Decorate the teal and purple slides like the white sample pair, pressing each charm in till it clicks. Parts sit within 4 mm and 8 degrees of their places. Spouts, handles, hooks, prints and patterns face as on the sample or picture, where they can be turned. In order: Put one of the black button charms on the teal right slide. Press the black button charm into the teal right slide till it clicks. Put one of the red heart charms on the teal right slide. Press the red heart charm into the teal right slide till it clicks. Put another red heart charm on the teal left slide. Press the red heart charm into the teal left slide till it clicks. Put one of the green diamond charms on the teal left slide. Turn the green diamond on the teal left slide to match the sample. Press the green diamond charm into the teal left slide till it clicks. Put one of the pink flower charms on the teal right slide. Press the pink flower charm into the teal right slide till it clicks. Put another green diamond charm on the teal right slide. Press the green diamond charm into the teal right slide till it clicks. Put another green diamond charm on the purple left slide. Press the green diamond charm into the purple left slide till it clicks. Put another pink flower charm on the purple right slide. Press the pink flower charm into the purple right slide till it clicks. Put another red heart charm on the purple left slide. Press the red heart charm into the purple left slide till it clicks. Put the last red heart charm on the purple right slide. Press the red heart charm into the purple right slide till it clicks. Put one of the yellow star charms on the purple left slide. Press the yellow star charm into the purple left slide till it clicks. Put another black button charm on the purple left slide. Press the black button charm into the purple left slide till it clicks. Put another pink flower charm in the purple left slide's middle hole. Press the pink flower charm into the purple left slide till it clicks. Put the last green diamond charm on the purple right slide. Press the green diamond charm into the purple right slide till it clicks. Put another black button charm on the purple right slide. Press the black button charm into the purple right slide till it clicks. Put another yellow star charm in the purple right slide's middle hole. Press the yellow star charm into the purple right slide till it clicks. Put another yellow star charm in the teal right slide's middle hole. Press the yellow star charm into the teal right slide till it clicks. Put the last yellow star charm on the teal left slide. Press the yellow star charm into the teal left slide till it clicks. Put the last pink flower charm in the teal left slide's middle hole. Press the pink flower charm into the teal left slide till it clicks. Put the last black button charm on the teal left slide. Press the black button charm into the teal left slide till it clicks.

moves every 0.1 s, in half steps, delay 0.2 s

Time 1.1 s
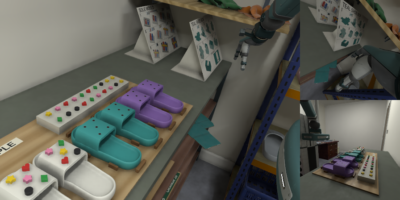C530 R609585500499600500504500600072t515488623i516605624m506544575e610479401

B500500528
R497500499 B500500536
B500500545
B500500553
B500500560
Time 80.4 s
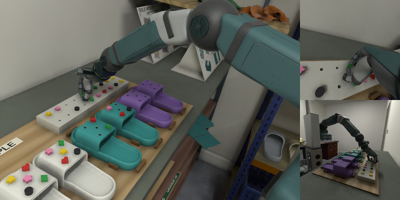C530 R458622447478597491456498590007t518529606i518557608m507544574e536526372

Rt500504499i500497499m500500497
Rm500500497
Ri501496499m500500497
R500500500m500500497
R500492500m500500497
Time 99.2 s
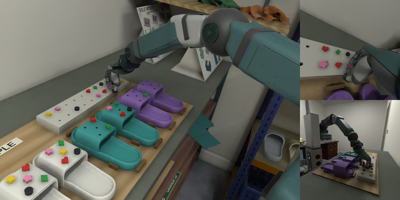C530 R481622468494600499451498587006t517531606i518560608m506543574e546530381

hold
Rt500503499i500497499m500500497
Rm500500497
R500498500i500497499m500500497
R500492500m500500497
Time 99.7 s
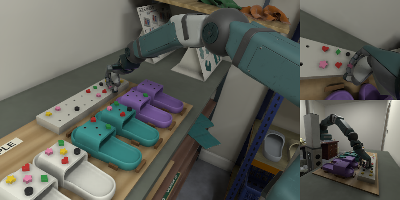C530 R481623468494600499451498587005t517532605i518560607m506543571e546530381

R500482500502498499500i501496499m500500497
R504466500501496497500m500500497
R512450502503496497500
R536440502502496495500
R560438502504500494500m500501499
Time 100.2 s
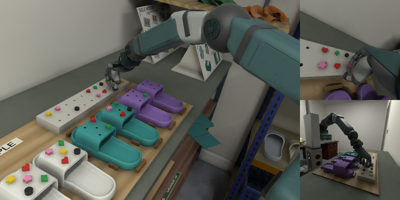C530 R482618468495600499449498586005t518532606i518560608m506544566e547525380

R583450505502502495500
R596470504502504495500
R594490505502504495500
R585500505502504495500
R567506504502500495500
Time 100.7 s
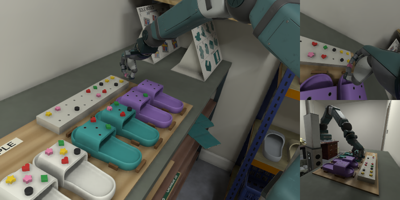C530 R500606469500600503450498587005t518532606i519560608m506544565e556508379

R549508503502498495500
R528504503
hold
hold
R500500500500500500500
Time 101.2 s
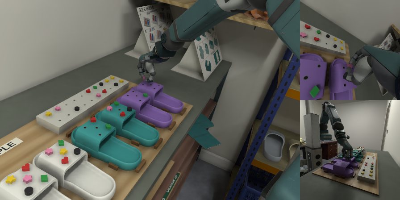C530 R513607470504600505450498587005t518532606i519560608m506544565e560504379

hold
hold
R500500500
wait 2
R495510498498502501500
R491518495497504503500
R492520497
R497516497
R499512498
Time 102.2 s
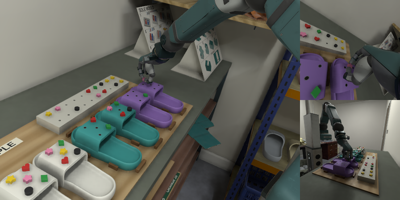C530 R512610469502600503452498588005t518532606i519560608m506544565e559506380

R500512500
R500508500
hold
hold
R500500500t501501500i500496498
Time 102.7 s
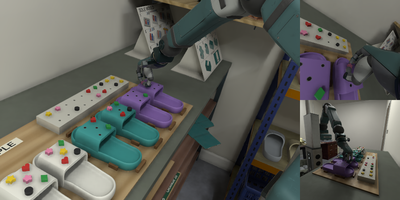C530 R512612469502600503452498588005t518532606i519560608m506544565e559508380

hold
hold
Ri501498499
Rt499500499i501500500
Rt499497500i500502500
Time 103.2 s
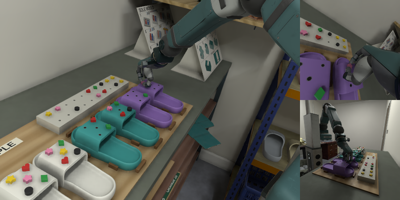C530 R512612469502600503452498588005t518532606i518560608m506544565e559508380

Rt499495500i499504500
Rt499494500i498506500m500500502
Rt500497500i499505500m500499505
Rm500499507
Rm500500506
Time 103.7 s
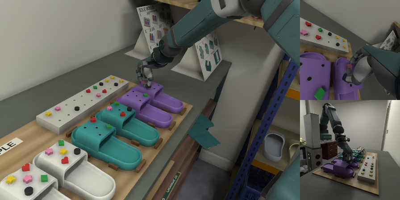C530 R512612469502600503452498588014t517527606i517565608m506544566e559508380

R500492500497500499500m500500505
R500480500495500498500
R505476491491500495500
R516486476489500494500
R519494472491500495500
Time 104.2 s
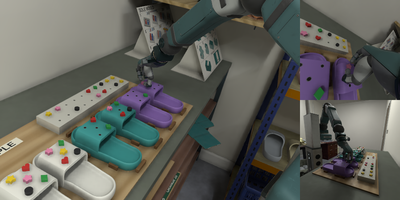C530 R512610469503600501452501588014t518526606i517567608m506543574e559506380

R510498483
R502500495
hold
hold
hold
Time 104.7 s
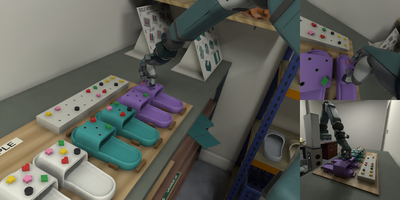C530 R515609465506600496452506588014t518526606i517567608m506543574e560503379

R500506500
R500516500497500499500
R501534502489500496500
R500548500483500492500
R503548497486500493500
R503538492
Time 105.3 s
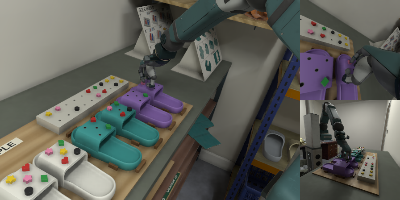C530 R514611465507599493452510587013t518526606i518564604m506543574e559508381

R506506489502500499500i498507508
R502478488509500505500i498508510
R478472490508502508500i498507508
R448476492502504510500
R419490489498504512500i500498498
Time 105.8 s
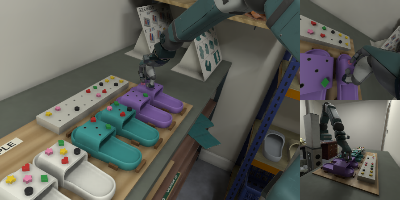C530 R514609465505600495453507588015t518526606i517569609m506543574e559504378

R400500486499502513500
R393512485499502513500i501497497
R395522484499502513500
R410536484499504513500
R427546488500508515500
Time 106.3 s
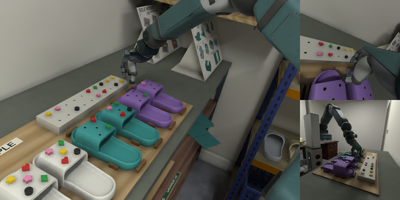C530 R491609462495600494455503589014t518526606i517567608m506543574e549511377

R456548493500512515500
R479540496499512513500
R493522499500510509500
R497508499500504504500
hold
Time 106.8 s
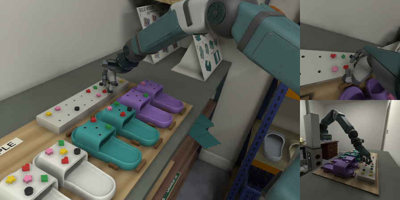C530 R477619460482598494462499592014t518526606i517567608m506543574e545521377

hold
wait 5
R500514500t500504500i500495500
R498526501
R498524501i501495500
Rt500503500i501495500
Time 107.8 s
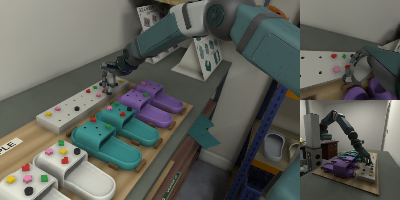C530 R477621460481598494463498593011t518528606i517565608m506543574e544523378

R500504500i501495500
R501502502t500499501i501495500
Rt500499500i500499499
Rt500501499i500498498m500500499
Rt500503499m500500497
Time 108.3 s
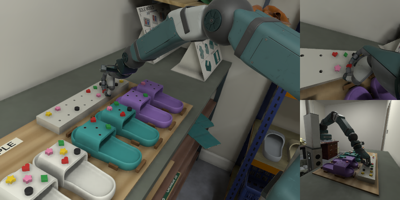C530 R477622460481598494463498593006t518530606i519558608m506543574e544524378

Ri500497499
Rt500503500m500500497
R500500500i501496499m500500497
R500492500m500500497
R500482500m500500497
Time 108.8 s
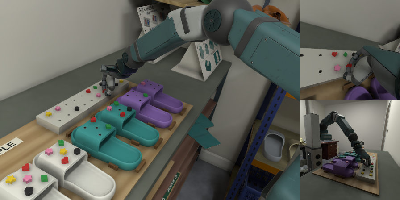C530 R477622460481598494463498593004t518532606i518559608m507544571e544524378

R504466498502498499500m500500497
R509454496503496497500t499500499i500497498m500501498
R530440494
R552438488502500495500m500500501
R575450481502502495500
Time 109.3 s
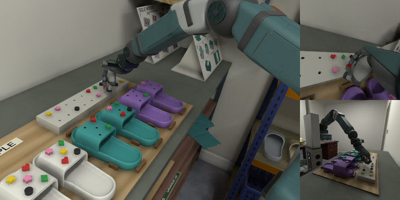C530 R478615459483598495461498592004t518532606i518559608m507544566e546515376

R586472476499502494500
R586490478499504494500t500501500
R577500482500502496500
R562506486502500495500
R544506490
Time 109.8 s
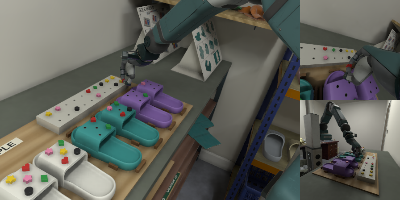C530 R498606455486599497463498593004t518532606i518558608m507544567e556498373

R524506496500500496500
R509502500499500498500
hold
hold
hold
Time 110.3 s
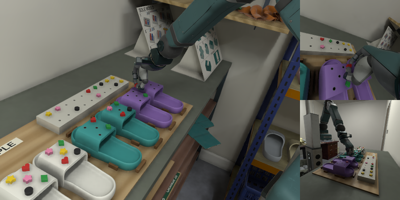C530 R506607453489599498463498593004t518532606i518559608m507544567e558496372

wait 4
R490508498499502503500
R481516497498506505500
R486520497498504505500
R495516498
R499512498
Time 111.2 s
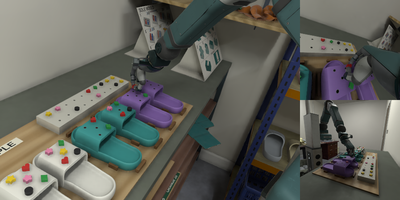C530 R503610453487599497465498594004t518532606i518559608m507544567e556498373

R500512500
hold
hold
hold
hold
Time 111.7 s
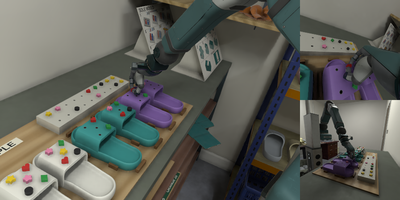C530 R503612452486599497465498594004t518532606i518559608m507544567e556500374

hold
Ri500499500
Ri500499500
Rt500498500i500502500
Rt500495501i500504499
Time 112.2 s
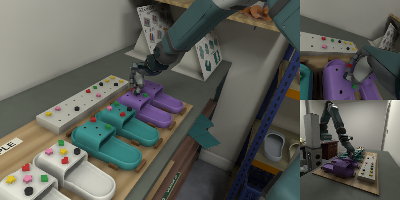C530 R503612452486599497465498594004t518532606i518559608m507544567e556500374

Rt499492501i499508499m500500502
Rt499495500m500500504
Rt500499499m500500505
Rm500500504
R500494500497500499500m500500503
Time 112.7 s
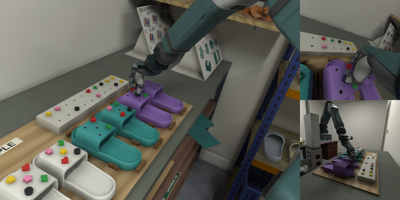C530 R503612452486599497465498594015t517525607i517567607m507544571e556500374

R500480500495502498500
R504476489491500495500
R512486468489500494500
R513496464491500495500
R506498480
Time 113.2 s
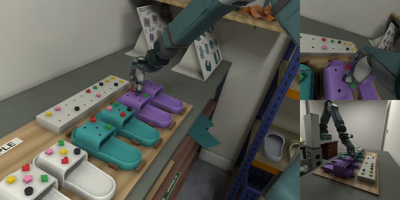C530 R504609449489599491466504594014t517527606i517567607m507544574e557497372

hold
hold
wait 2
R500508500
R500518500497500497500
R500534500491500493500
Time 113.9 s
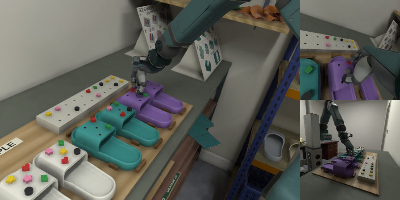C530 R505609447490599490466506594014t517527606i517567607m507544574e557495371

R500546500485500491500i500500501
R500546496485500491500
R503534492491500495500i499504506
R503506488503500501500i498505507
R499476487509500505500i498506508
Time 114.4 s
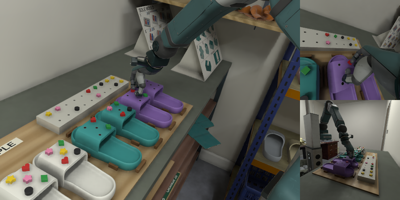C530 R505612448493599484466512593011t517527606i519562601m507544574e556499374

R479470496508500508500i498507508
R453476507505498507500i499503504
R428490514502496506500i500499499
R412498518501496506500
R405502517501496506500i501498497
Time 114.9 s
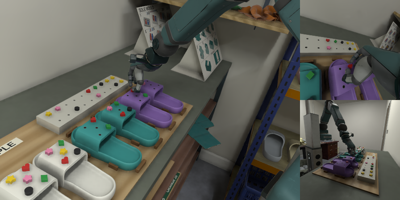C530 R499607448488599490465505593015t517527606i516570611m507544574e554498371

R403508518501496508500
R405516517503496507500
R409526517503498507500
R421536515501498508500
R438544512501500508500
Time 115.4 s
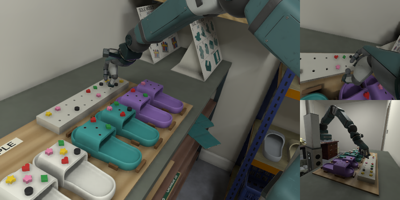C530 R474609453483598490461502592014t518527606i517567608m507544574e543514374

R462542508502502510500
R482536503502504510500
R496520500502504506500
R500508500
hold
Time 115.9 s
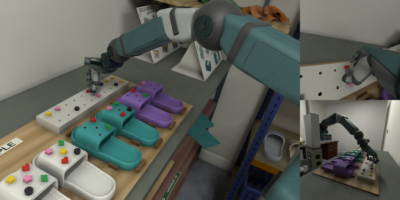C530 R462619455476597492462499593014t518527606i518567608m507544574e539528375

R500500500
hold
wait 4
R500516500t500504500i500495500
R499528503
R499522503i500495500
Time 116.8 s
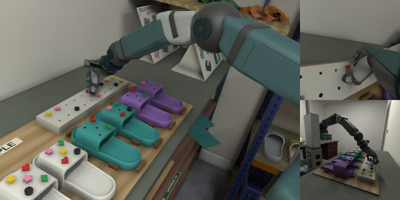C530 R462620456476597492463498593014t518527606i518567608m507544574e539528375

Rt500502500i501495500
R500504500t500502501i501495500
R498502501500500500500t500499501i501495500
Ri500499500
R500502500t500502499i500499499m500500499
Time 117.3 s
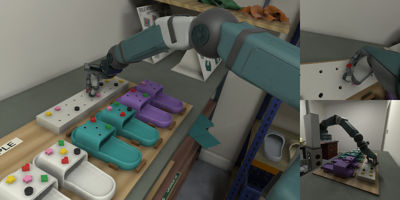C530 R462622456476597492463498593007t518530606i518559608m507544574e539530375

Rt500503499i500498498m500500497
Rt500504499i500497498
Rm500500497
R500500500i501496499m500500497
R500494500t500501500i501497499m500500497
